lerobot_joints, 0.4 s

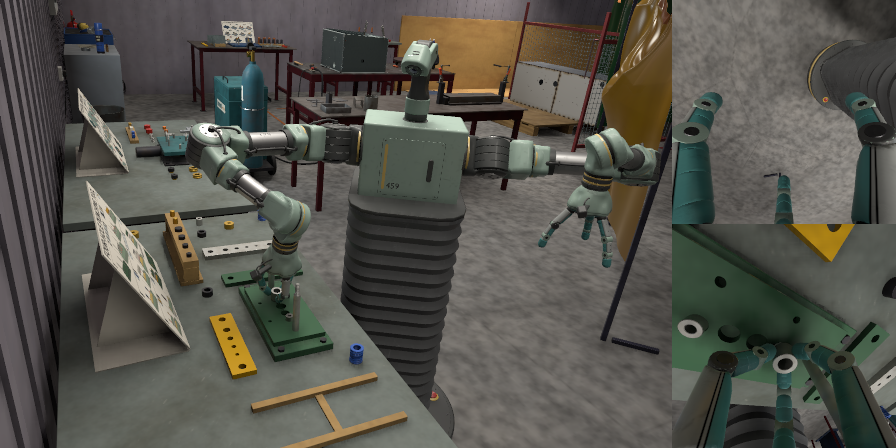R joints 101 54 -119 121 -117 98 4, 360 -304 52, -21 -14 -97, -84 -48 26, 22, tips 0 -19 146, 17 9 146, -17 10 146. L joints 122 86 -98 132 -122 135 -92, 290 403 228, 0 0 -100, 0 -100 0, 142, tips 0 82 147, 71 -41 147, -71 -41 147. Torso joints 380. Base. Camera 1469 -93 753, -91 -6 -41, -10 99 7
{"right_j1.pos": 100.7, "right_j2.pos": 53.8, "right_j3.pos": -119.2, "right_j4.pos": 120.7, "right_j5.pos": -117.2, "right_j6.pos": 98.1, "right_j7.pos": 4.4, "right_grip.pos": 16, "right_thumb_x.pos": 0.0, "right_thumb_y.pos": -18.7, "right_thumb_z.pos": 146.2, "right_index_x.pos": 16.8, "right_index_y.pos": 9.0, "right_index_z.pos": 146.5, "right_middle_x.pos": -17.2, "right_middle_y.pos": 10.1, "right_middle_z.pos": 146.1, "left_j1.pos": 122.3, "left_j2.pos": 86.3, "left_j3.pos": -98.1, "left_j4.pos": 131.7, "left_j5.pos": -122.2, "left_j6.pos": 134.8, "left_j7.pos": -92.3, "left_grip.pos": 100, "left_thumb_x.pos": 0.0, "left_thumb_y.pos": 82.0, "left_thumb_z.pos": 146.6, "left_index_x.pos": 71.1, "left_index_y.pos": -41.0, "left_index_z.pos": 146.5, "left_middle_x.pos": -71.1, "left_middle_y.pos": -41.0, "left_middle_z.pos": 146.5, "t1.pos": 379.6, "forward.pos": 0.0, "left.pos": 0.0, "turn_left.pos": 0.0}

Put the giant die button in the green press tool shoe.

{"right_j1.pos": 100.0, "right_j2.pos": 54.4, "right_j3.pos": -118.7, "right_j4.pos": 120.9, "right_j5.pos": -118.1, "right_j6.pos": 96.5, "right_j7.pos": 5.2, "right_grip.pos": 6, "right_thumb_x.pos": 0.0, "right_thumb_y.pos": -10.0, "right_thumb_z.pos": 142.5, "right_index_x.pos": 3.8, "right_index_y.pos": 3.0, "right_index_z.pos": 139.5, "right_middle_x.pos": -6.2, "right_middle_y.pos": 3.1, "right_middle_z.pos": 141.1, "left_j1.pos": 122.2, "left_j2.pos": 86.2, "left_j3.pos": -98.1, "left_j4.pos": 131.6, "left_j5.pos": -122.2, "left_j6.pos": 134.7, "left_j7.pos": -92.2, "left_grip.pos": 100, "left_thumb_x.pos": 0.0, "left_thumb_y.pos": 82.0, "left_thumb_z.pos": 146.6, "left_index_x.pos": 71.1, "left_index_y.pos": -41.0, "left_index_z.pos": 146.5, "left_middle_x.pos": -71.1, "left_middle_y.pos": -41.0, "left_middle_z.pos": 146.5, "t1.pos": 379.6, "forward.pos": 0.1, "left.pos": 0.0, "turn_left.pos": 0.0}
